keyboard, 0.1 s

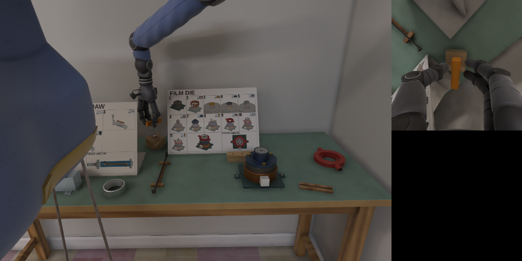R -231 454 1150, 0 100 0, -66 0 76, 34, tips 0 -29 177, 15 27 178, -15 27 178. Base. Camera 1410, -2 41 91, 100 4 0

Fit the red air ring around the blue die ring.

> r8
